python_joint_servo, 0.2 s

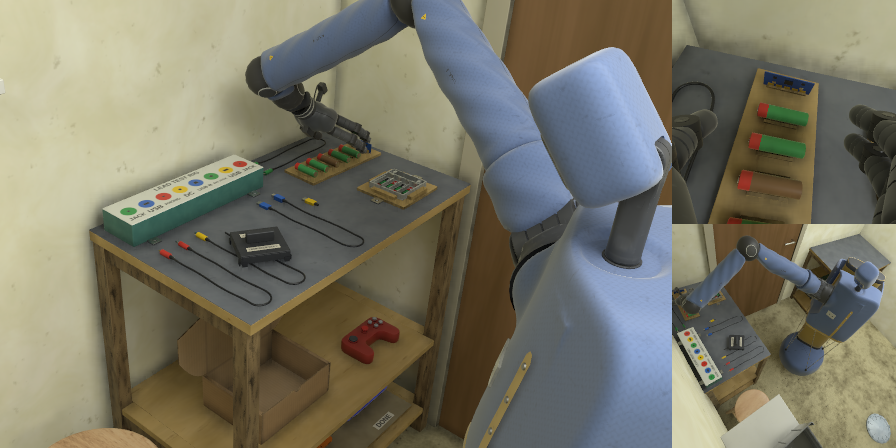R joints -42 133 -8 78 -74 4 -62, 550 -1025 66, -38 -66 -65, -91 40 14, 124, tips 0 -75 177, 15 71 178, -15 72 178. Torso joints 530. Base. Camera 257 765 858, 14 -86 -50, -98 -19 6
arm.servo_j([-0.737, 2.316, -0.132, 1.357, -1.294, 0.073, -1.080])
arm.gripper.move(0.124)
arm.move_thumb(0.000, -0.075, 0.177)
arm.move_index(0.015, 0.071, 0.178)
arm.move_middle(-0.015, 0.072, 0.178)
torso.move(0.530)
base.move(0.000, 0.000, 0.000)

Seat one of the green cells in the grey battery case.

arm.servo_j([-0.740, 2.313, -0.129, 1.362, -1.290, 0.069, -1.073])
arm.gripper.move(0.111)
arm.move_thumb(0.000, -0.069, 0.177)
arm.move_index(0.015, 0.064, 0.178)
arm.move_middle(-0.015, 0.064, 0.178)
